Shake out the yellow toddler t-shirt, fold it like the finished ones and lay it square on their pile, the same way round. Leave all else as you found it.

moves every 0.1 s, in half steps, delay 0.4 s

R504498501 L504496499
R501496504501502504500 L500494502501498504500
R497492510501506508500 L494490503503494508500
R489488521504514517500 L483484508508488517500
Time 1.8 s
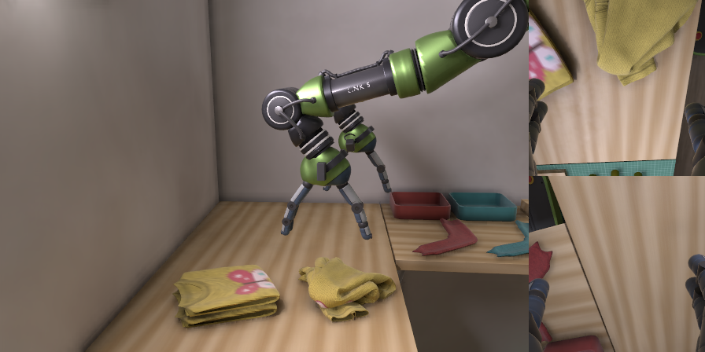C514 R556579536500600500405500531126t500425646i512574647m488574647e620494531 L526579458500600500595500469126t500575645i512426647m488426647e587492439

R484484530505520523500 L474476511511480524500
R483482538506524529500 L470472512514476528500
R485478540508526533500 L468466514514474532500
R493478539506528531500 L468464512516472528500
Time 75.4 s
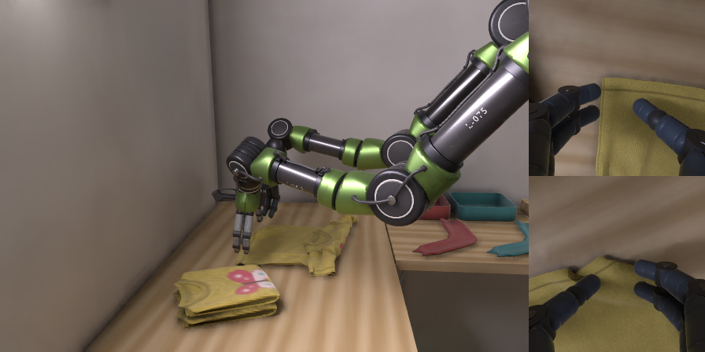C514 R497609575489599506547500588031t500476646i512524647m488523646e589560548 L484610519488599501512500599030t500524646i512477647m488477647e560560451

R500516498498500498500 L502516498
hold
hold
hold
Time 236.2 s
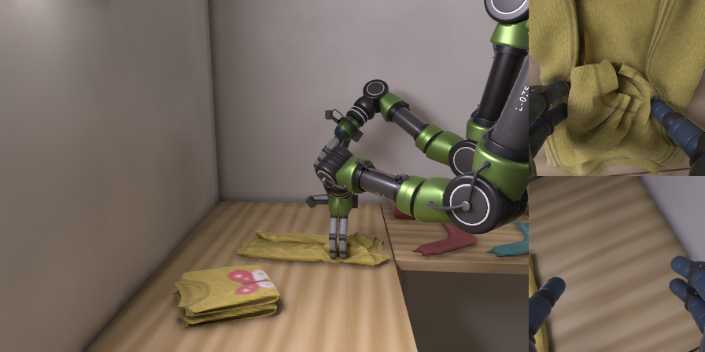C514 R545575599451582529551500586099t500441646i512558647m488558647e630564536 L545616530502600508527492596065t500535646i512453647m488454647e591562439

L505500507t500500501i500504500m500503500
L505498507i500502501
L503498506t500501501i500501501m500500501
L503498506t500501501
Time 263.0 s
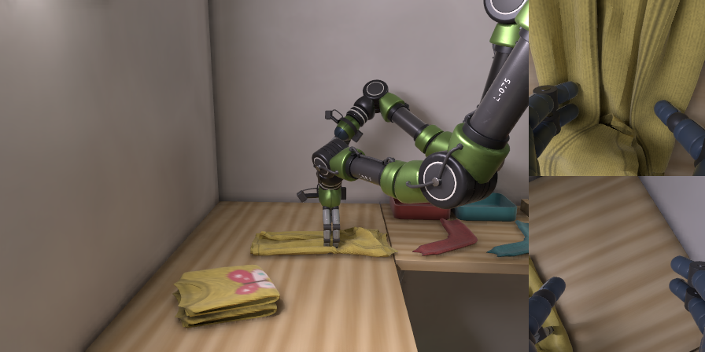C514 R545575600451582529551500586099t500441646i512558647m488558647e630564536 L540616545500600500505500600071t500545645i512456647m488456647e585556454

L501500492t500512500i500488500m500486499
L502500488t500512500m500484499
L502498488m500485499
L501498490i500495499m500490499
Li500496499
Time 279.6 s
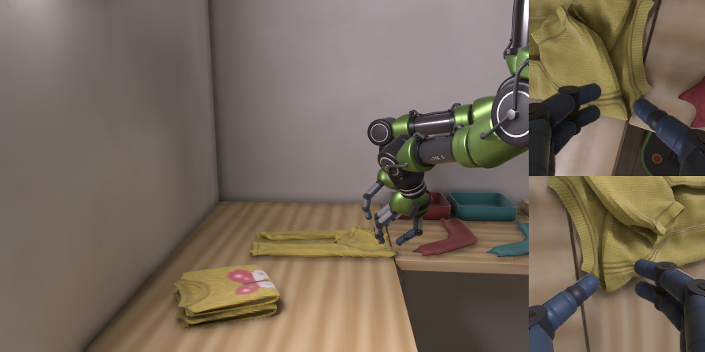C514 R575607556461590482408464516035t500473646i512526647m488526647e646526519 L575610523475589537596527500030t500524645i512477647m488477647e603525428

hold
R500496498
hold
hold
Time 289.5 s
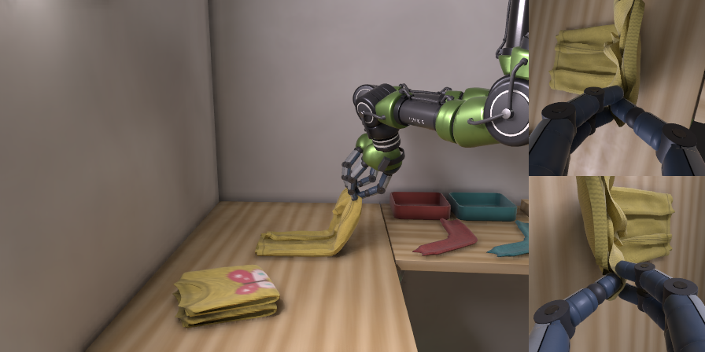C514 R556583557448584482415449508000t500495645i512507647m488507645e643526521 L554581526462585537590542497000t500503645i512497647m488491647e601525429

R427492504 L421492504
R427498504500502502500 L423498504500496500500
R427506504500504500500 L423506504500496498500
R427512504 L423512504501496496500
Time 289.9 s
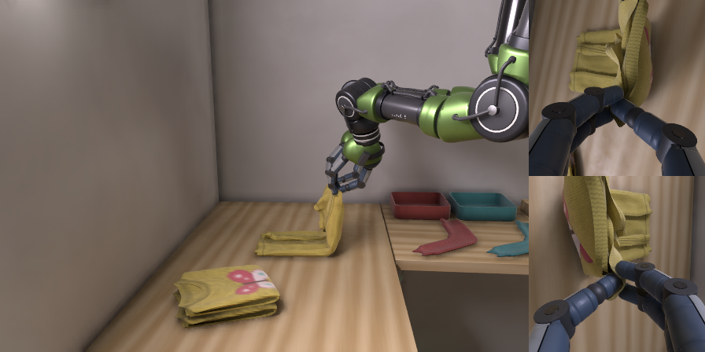C514 R544580558444581483417445509000t500495645i512507647m488507645e636526525 L542578527460584537590544499000t500503645i512497647m488491647e597524434

R429518505500506498500 L423520504499496496500
R429522503 L425524504499494496500
R433528503500504498500 L429530505501494496500
R437532502500504498500 L433534503501494496500
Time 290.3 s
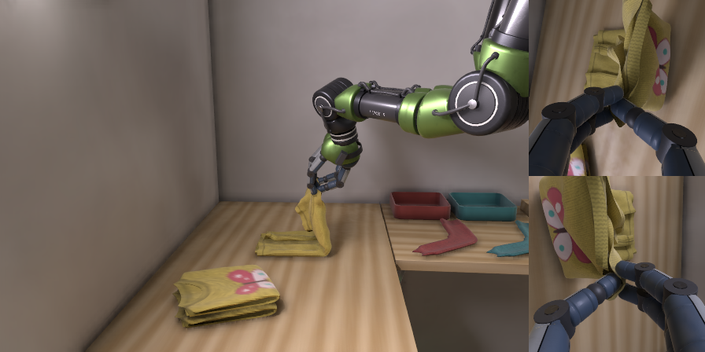C514 R531581559444581485417445510000t500495645i512507647m488507645e625524530 L528579528460584536590543500000t500503644i512497647m488491647e589521440

R441538502 L437540504501494496500
R445542503500504498500 L441544502501494496500
R453540502 L451542502501496496500
R466534501500502498500 L462536499
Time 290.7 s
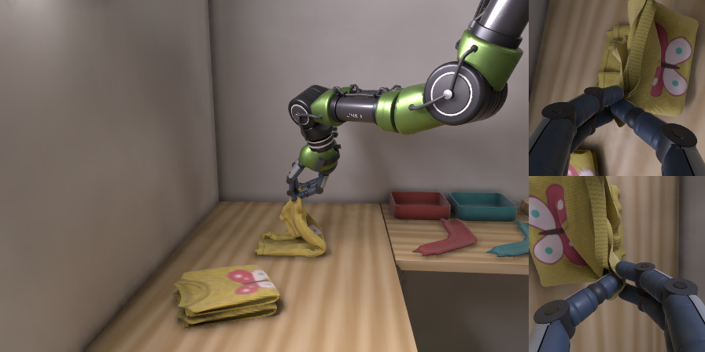C514 R521585560444582486417446512000t500495645i512507647m488507645e617522533 L518583529461585535591541503000t500503644i512497647m488491647e582518445

R480522501 L478524499500498498500
hold
L498502498
hold
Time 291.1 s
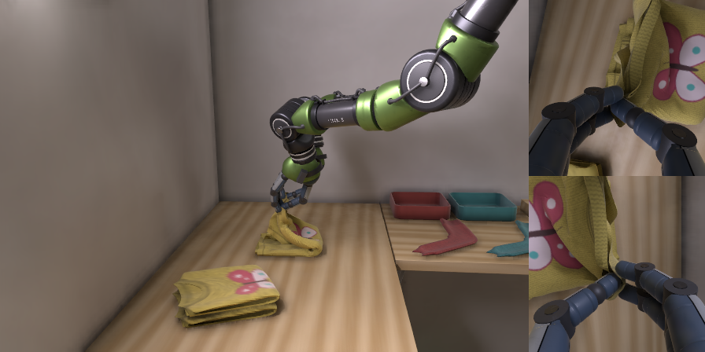C514 R512591560445582486416447513000t500495645i512507647m488507645e607518536 L509590530462586534592538505000t500503644i512497647m488491647e574513450

hold
hold
R500498498
R504496499 L504496499
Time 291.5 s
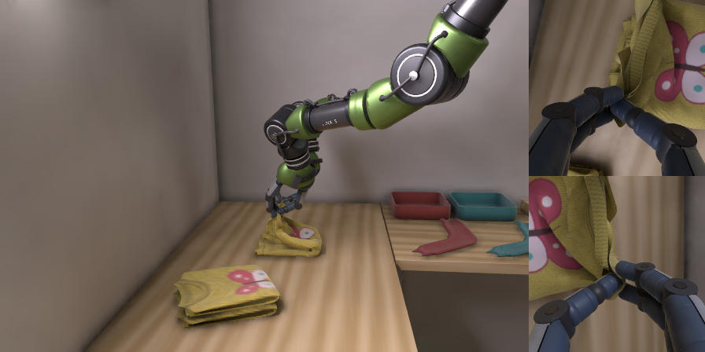C514 R511594561446583487416447514000t500495645i512507647m488507645e604516538 L506592530463587533592538506000t500503644i512497647m488491647e570510452

R515490496 L517490496
R531484496 L533484496500502502500
R549476492500498502500 L553476493499504504500
R566472493 L570468493501504506500
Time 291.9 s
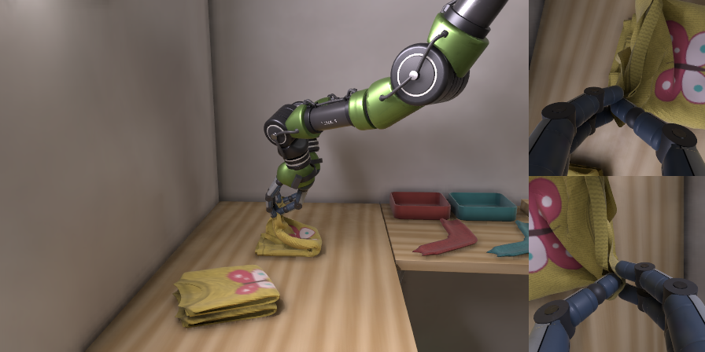C514 R510594561446583487416447514000t500495645i512507647m488507645e603516538 L506592530463587533592538506000t500503644i512497647m488491647e570510453

R576470492 L580468491501504508500
R580472491500498502500 L584470489499504508500
R582476491501496504500 L586474489499506506500
R582478491 L586476491499506504500
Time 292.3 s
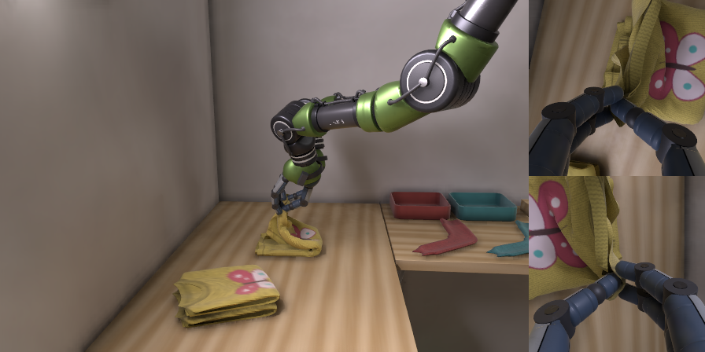C514 R515591560445583486416447513000t500495645i512507647m488507645e608518536 L511590529462586534592539504000t500503644i512497647m488491647e574513450

R584482491502494502500 L586480491501506504500
R584484491500494502500 L588484492502506502500
R582494491500494502500 L588494490500506502500
R578502492500494502500 L584502491500506502500
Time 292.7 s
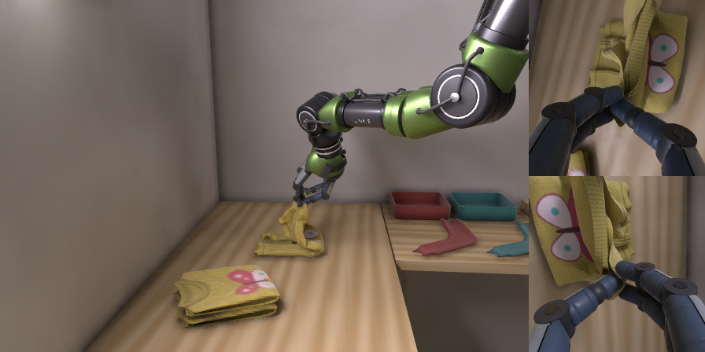C514 R527587559444582486417446512000t500495645i512507647m488507645e620522532 L524585528460585534591542502000t500503644i512497647m488491647e585519443

R566510493 L572510491
R547510494 L551512493
R518502498 L521502497
R492492499 L492492499
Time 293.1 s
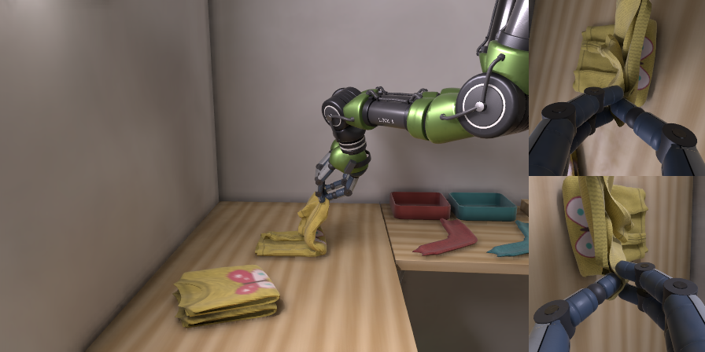C514 R540585558444581484417445510000t500495645i512507647m488507645e631525527 L538583527459584536590544499000t500503644i512497647m488491647e593522437

R467480502 L466482501
R453478502500502500500 L449480503500498498500
R445486503500504498500 L439486504500496498500
R441496504 L437494504
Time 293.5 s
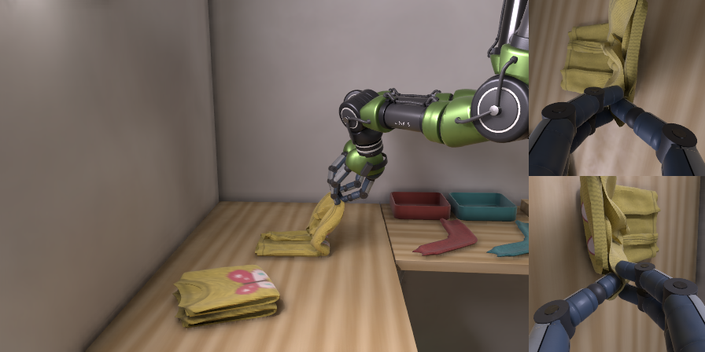C514 R547586558444581483417444508000t500495645i512507647m488507645e638526524 L545585527459584536590544498000t500503644i512497647m488491647e597524433

R437506504501504496500 L435506503500496498500
R437514504501504496500 L433514503500496498500
R435520503499504496500 L433520503500496498500
R437524502499504496500 L433524503500496500500
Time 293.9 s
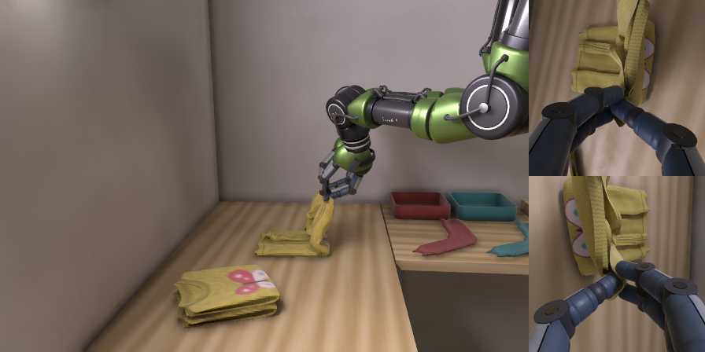C514 R540584558444581484417445509000t500495645i512507647m488507645e633525526 L537582527460584536590543499000t500503644i512497647m488491647e594523436

R439526504499504496500 L437528504500496498500
R441528502499504494500 L439530502500496498500
R443530502499504492500 L439532502501496496500
R445532503499504492500 L441536502
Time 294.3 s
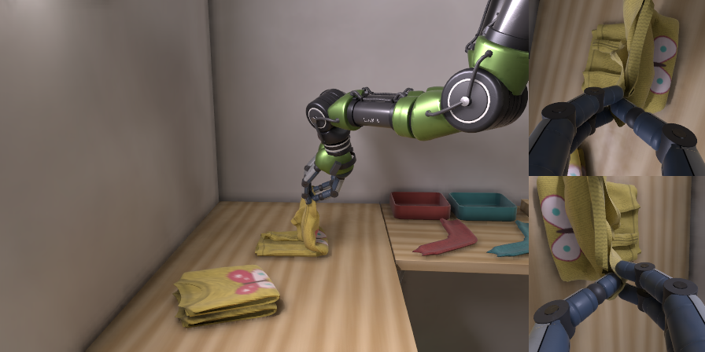C514 R528587559446583485416447511000t500495645i512507647m488507645e621523532 L525585528460585535591542501000t500503644i512497647m488491647e586520442

R447534503499502492500 L443538502501498496500
R447536503499502492500 L443540502500496498500
R449538503499504492500 L445540503e433444548
R451536502499504492500 L449540501500496502500
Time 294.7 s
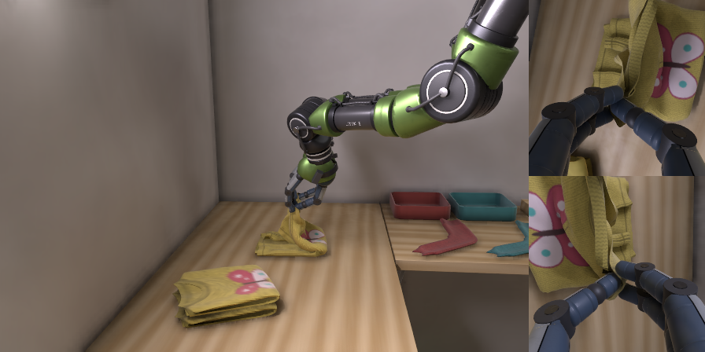C514 R520592560448584485415450513000t500495645i512507647m488507645e613520535 L517590529461585534591541503000t500503644i512497647m488491647e581517446

R460530501 L458532500
R472520500501502496500 L470524500500498502500
R484510500 L482512498
hold
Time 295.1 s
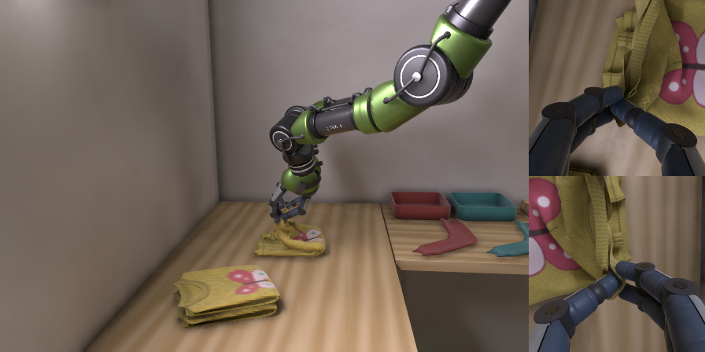C514 R511598561452586485413454515000t500495645i512507647m488507645e600514539 L507597530461586534592540504000t500503644i512497647m488491647e572511452

hold
hold
hold
hold
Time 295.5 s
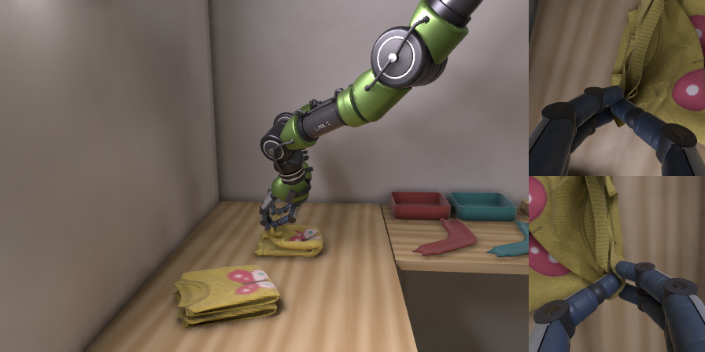C514 R506602561454588486412456516000t500495645i512507647m488507645e589505543 L502601530460585533591540505000t500503644i512497647m488491647e563502459

hold
hold
hold
L503494496
hold
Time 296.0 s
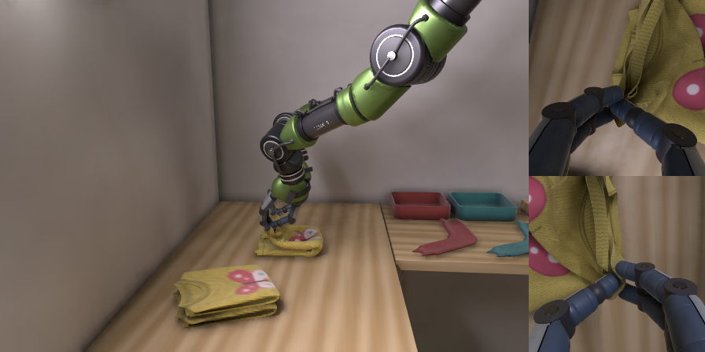C514 R506602561454588486412456516000t500495645i512507647m488507645e588505543 L502601530460585533591541505000t500503644i512497647m488491647e563502459

hold
hold
hold
hold
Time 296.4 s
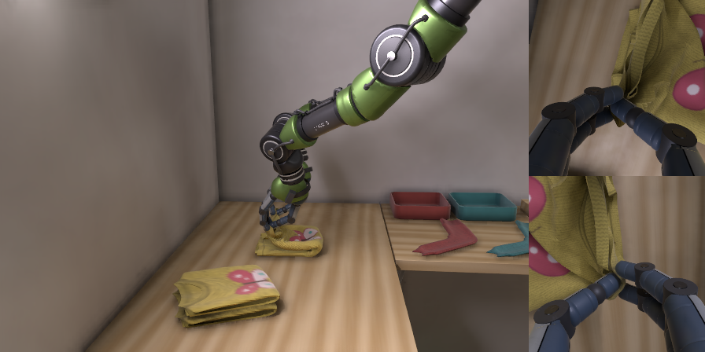C514 R506602561454588486412456516000t500495645i512507647m488507645e588505543 L502601530460585533591541505000t500503644i512497647m488491647e563502459

Le500504500
R503496496e500510500 Le503516494
Re506524497 L504496497e510530489
Re511536495 Le514542486
R502496498500500500500e515546494 Le516552484
Re515554494 L502496498e516560484
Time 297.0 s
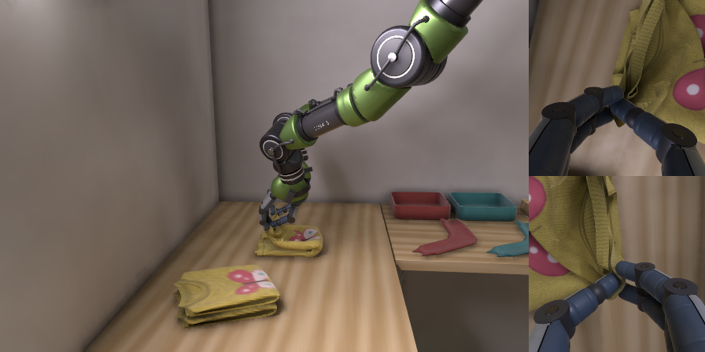C514 R506602561454588486412456516000t500495645i512507647m488507645e589506543 L502601530460585533591541505000t500503644i512497647m488491647e564504458

R502496498e517562494 Le516564484
Re515564494 Le514568486
Re515566494 Le514568486
Re513566496 Le512568489
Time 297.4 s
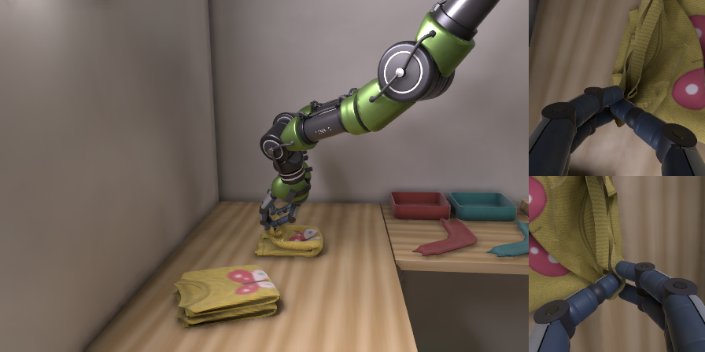C514 R506602561454588486412456516000t500495645i512507647m488507645e591513542 L502601530460585533591540505000t500503644i512497647m488491647e567512455

Re509564495 Le509566491
Re506562497 Le507564493
Re504560499 Le505562495
R502498498e502556498 Le503558496
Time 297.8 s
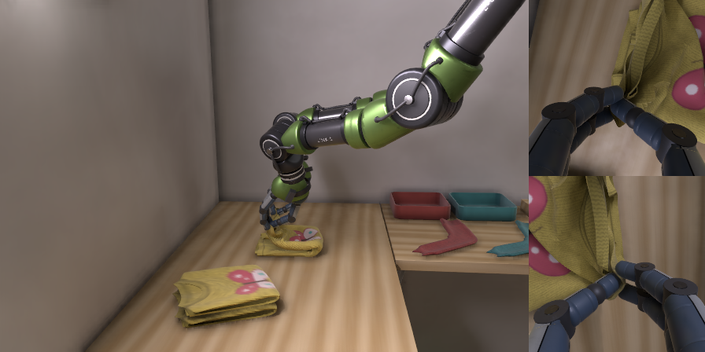C514 R506602561454588486412456516000t500495645i512507647m488507645e594521541 L502600530460585533591540505000t500503644i512497647m488491647e569520453

Re500550500 Le502552498
R502500498e500542500 Le500544498
Re498534502 L500500498e498536500
Le498526502
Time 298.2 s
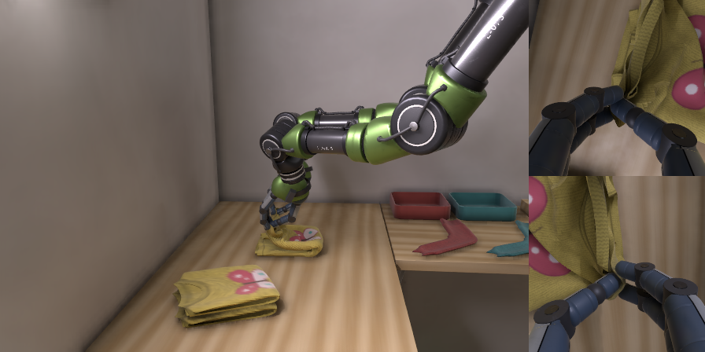C514 R506602561454588486412456516000t500495645i512507647m488507645e596534540 L502600530460585533591540505000t500503644i512497647m488491647e571533451

hold
hold
hold
hold
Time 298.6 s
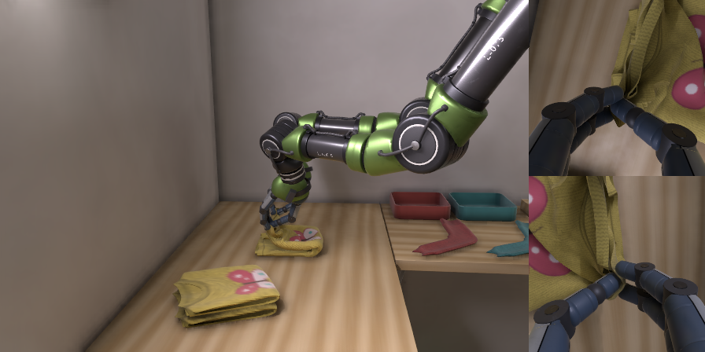C514 R506602561454588486412456516000t500495645i512507647m488507645e597539539 L502600530460585533591541505000t500503644i512497647m488491647e571538451

R496502499500500498500 L496502497500500498500
R488506498498500498500 L490506499503500496500
R480510499497498496500 L482512500503502492500
R472514500495496493500 L476520499504504488500
R469518502495496493500 L472524500504504486500
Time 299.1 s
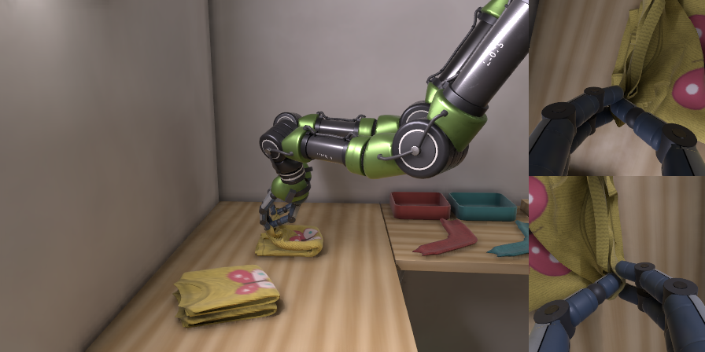C514 R507602561454588486412456516000t500495645i512507647m488507645e597541539 L502600530460585533591541505000t500503644i512497647m488491647e571540451

R467520502495496493500 L472524500506504485500
R469522502497498494500 L474526501504502486500
R471524502499498496500 L476526499504502488500
R476526501 L476528499501502490500
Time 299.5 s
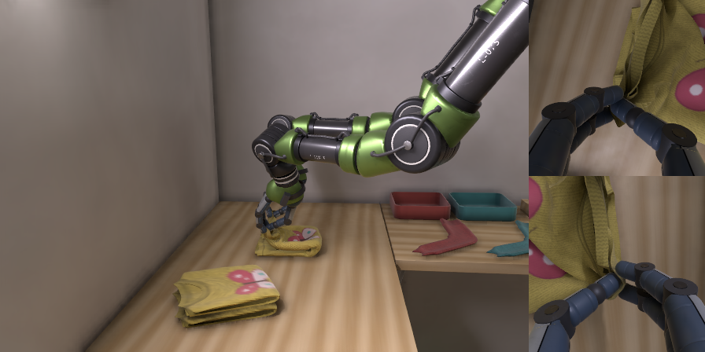C514 R503604561457589483410459516000t500495645i512507647m488507645e593538541 L499603530464587535593536505000t500503644i512497647m488491647e568538452

R478526501 L478528499
R480524499 L482524500501500494500
R486520500500500500500 L488520496
hold
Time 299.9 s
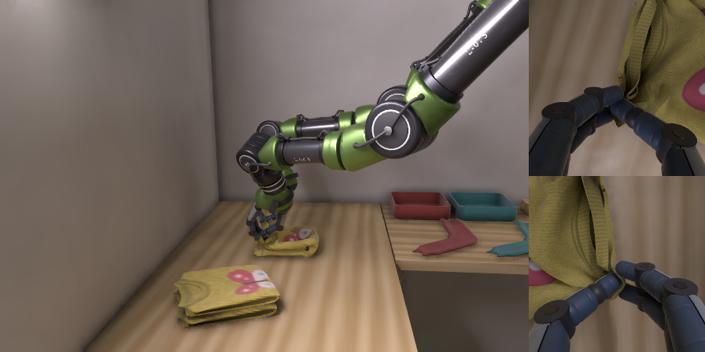C514 R498608562460590481409462515000t500495645i512507647m488507645e584531544 L495607531471588537595529504000t500503644i512497647m488491647e561532455

L499504496
hold
hold
hold
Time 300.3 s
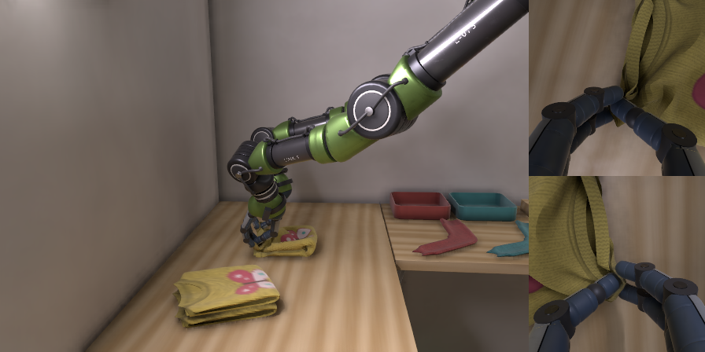C514 R494612562460590481409463515000t500495645i512507647m488507645e576523547 L492612531474589538596526504000t500503644i512497647m488491647e552523460

hold
hold
hold
hold
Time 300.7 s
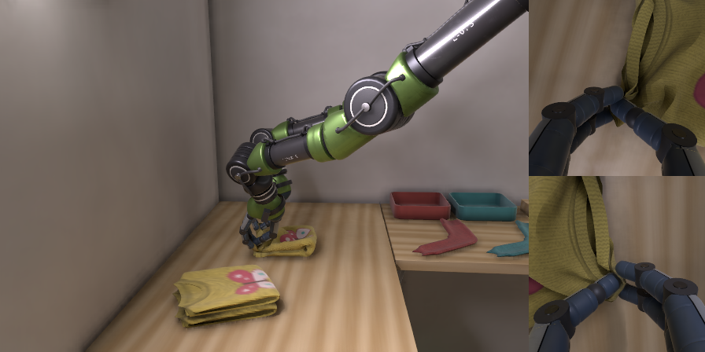C514 R494612562460590481409463515000t500495645i512507647m488507645e576522547 L491612531474589538596526504000t500503644i512497647m488491647e552523460

R504496497
hold
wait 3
Rt500525484i500478487m500483491 Lt500477485i500520488m500522489
R500496498499500504500t500509493i500491494m500495496 L499496496499500504500t500493494i500506495m500509495
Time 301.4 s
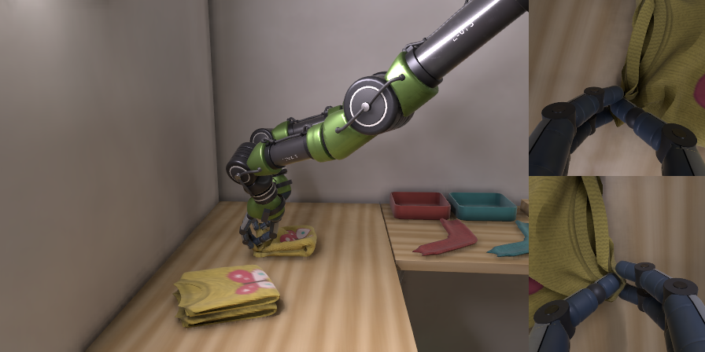C514 R494612562460590481409463515000t500495645i512507647m488507645e576522547 L491612531474589538596526504000t500503644i512497647m488491647e552523460

R496494497501500506500t500491499i500507498m500508500 L495496495501500506500t500511500i500489499m500494499
R494492499501500510500t500484501i500512499m500512501 L491496495501500510500t500518501i500484500m500489500
R490492499503500510500t500482502i500513500m500514502 L489496494501500510500t500520502i500481501m500487500
R488492500502500512500m500509502 L486494496498500512500t500513502i500488501m500491501
R486494500502500512500t500494501i500504501m500504501 L484496496498500512500t500504500i500495500
R484496502502500512500m500500501 L482496498500500514500i500499500m500499500
R479496503502500514500t500501500i500499500 L478496497500500516500t500499500
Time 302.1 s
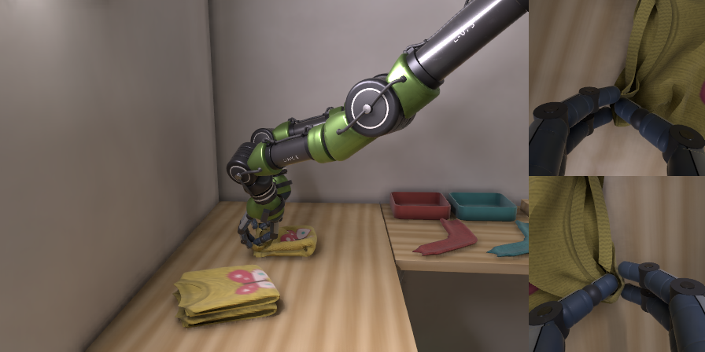C514 R494612562458589481409460515006t500489643i512512645m488512645e577524546 L490612531472588538596528504004t500510644i512491645m488488646e552524459

R477496503504500517500i500499500m500499500 L478496497500500518500
R477496503504500517500t500502500 L476496497500500518500
R477496503504500517500 L478496497500500518500
R479494503502500514500 L480492495500500516500
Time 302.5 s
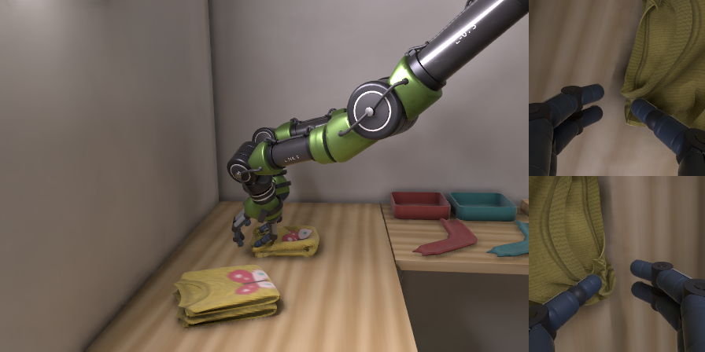C514 R491611562452586482413454515027t500477645i512521647m488521647e579526546 L487612530466586537593536504025t500522645i512480646m488480646e554525459

R486490502503500510500 L484488496500500514500
R488476502 L489476494501500510500
R492464503 L491464495
R496460501 L495460495499500504500
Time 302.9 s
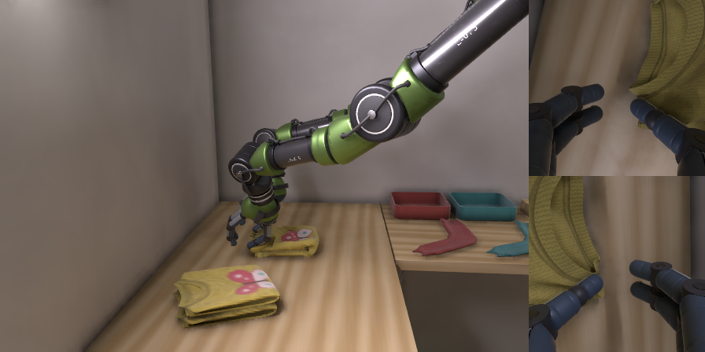C514 R487611563445582483416447514024t500479645i512520647m488520647e579526546 L483611530459583537590543504025t500521645i512480646m488480646e554526459

R498462500 L497462496
R500474498 L501474496500500502500
R500484498
R502492498
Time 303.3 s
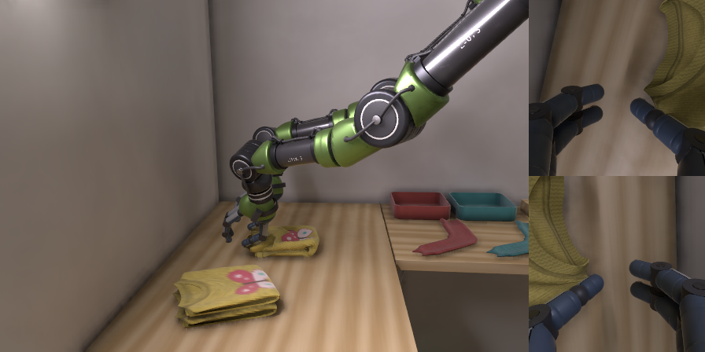C514 R484608564442580484419443513024t500479645i512520647m488520647e580527545 L480608530453580537587549504025t500521645i512480646m488480646e557529457

hold
hold
hold
hold
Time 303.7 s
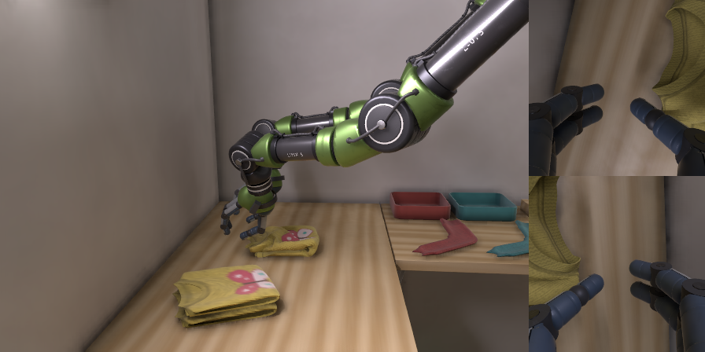C514 R484604564442580484419443513024t500479645i512520647m488520647e580528545 L480604530453580537587550504025t500521645i512480646m488480646e558530456

R506492501498504500500t500496500i500504500m500505500 L509490495500492498500t500505500i500495500m500495500
R514484504496510499500t500494500i500506500m500506500 L515482492503484494500t500506500i500494500m500494500
R523474509494516499500 L526470489506472489500
R531468510492522497500 L532460486508464483500
R535464513490526497500 L536454485509458481500
R535464511488528496500 L538454485509456479500
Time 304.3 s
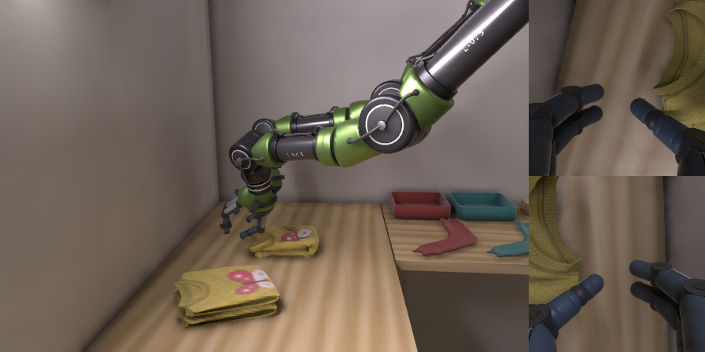C514 R484604564442580484419443514025t500478645i512520647m488520647e581528545 L480604529452580537587550504026t500522645i512479646m488479646e558530456

R533464510488528496500 L538456485509454479500
R531466508489528494500 L534458486509454479500
R529466506489530494500 L532462488509454479500
R528468502489530494500 L530466488511456479500
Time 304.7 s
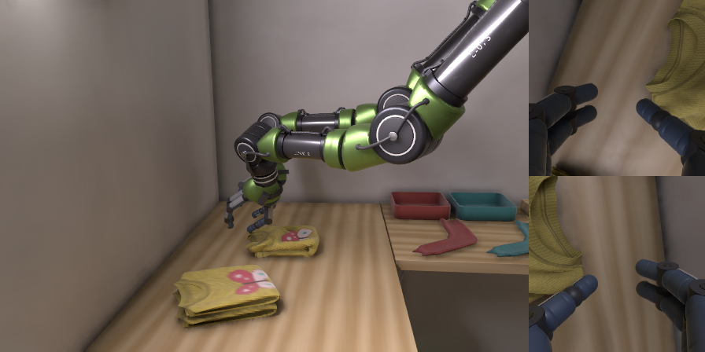C514 R488599566441580488421445526036t500473645i512526647m488526647e587533545 L485598527453583530588541524036t500527645i512474646m488474646e564536452

R526470499483534494500 L530468490512458483500
R525472497479538493500 L528470490514460488500
R525470497475540493500 L527472492515462490500
R523472497473542492500 L525472493517462492500
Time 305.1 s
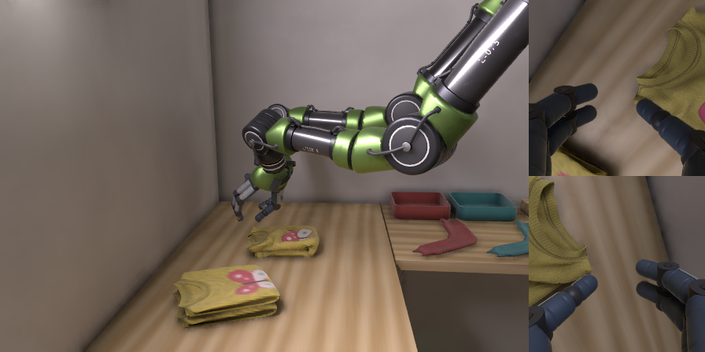C514 R492594568441581492424449540036t500473645i512526647m488526647e591536544 L490592526455586523584531545037t500527645i512474646m488474646e567539450

R525472495471542492500 L525474493517464494500
R523474495471542492500 L525474495517464494500
R523474495471542492500 L523474495517464494500
R523474495473542492500 L523476495517464494500
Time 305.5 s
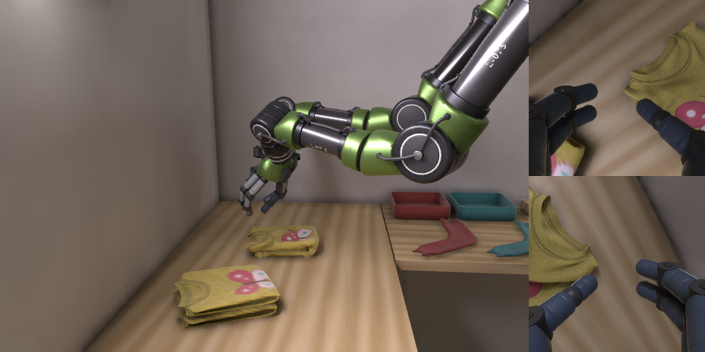C514 R496590568443582495432457559036t500473645i512526647m488526647e594538544 L494588524458588520574521564037t500527645i512474646m488474646e571542447

R521476495473544492500 L521478497515464494500
R521476495473544492500 L523480497515464494500
R521476495471544492500 L520480499515464494500
R521478495471542492500 L520482499517462494500
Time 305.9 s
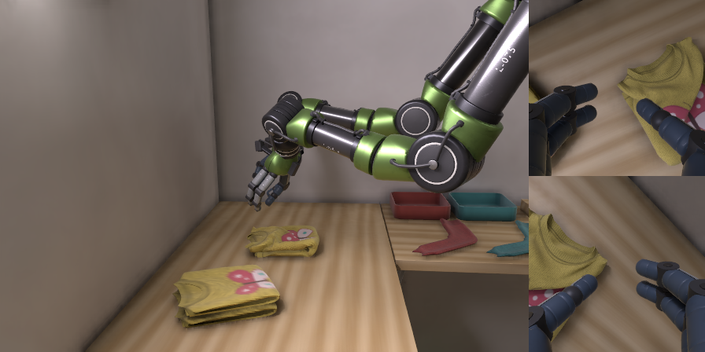C514 R499586568446584495446470579036t500473645i512526647m488526647e597540545 L497584524457588519560512579037t500527645i512474646m488474646e576545443

R519478494471542492500 L518482500517462494500
R519478494473542492500 L518484502517464494500
R519480492471542492500 L516486504517464494500
R519482492473542492500 L514488504517464494500
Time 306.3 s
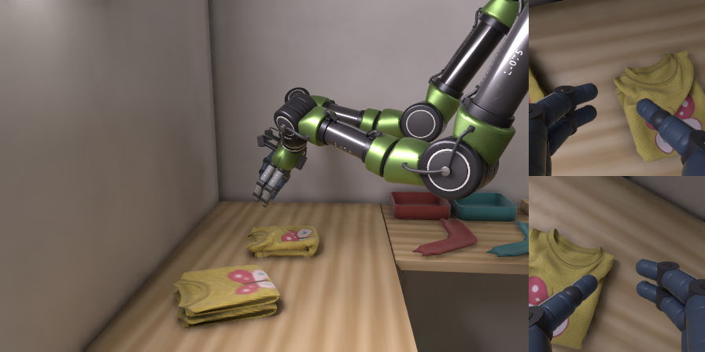C514 R503582567448585495466485593036t500473645i512526647m488526647e601542544 L501581523456588518543504590037t500527645i512474646m488474646e581548441

R515486494476536495500 L512492504515468494500
R513490494480530495500 L508492503511476495500
L506496501506484497500
R504494497
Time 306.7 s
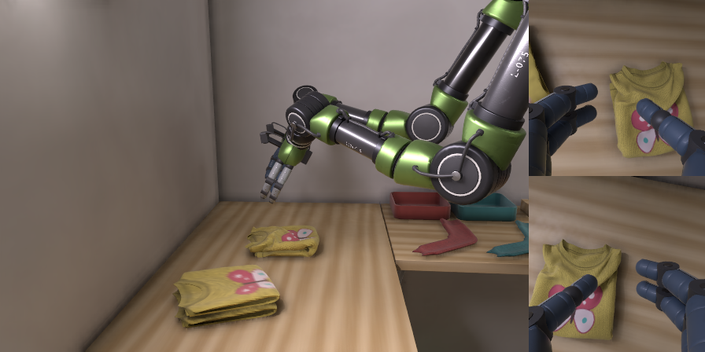C514 R505579567451587493488501599036t500473645i512526647m488526647e604544544 L503578524456588517524494597037t500527645i512474646m488474646e584549439

R502496498498504500500
hold
L500498498
hold
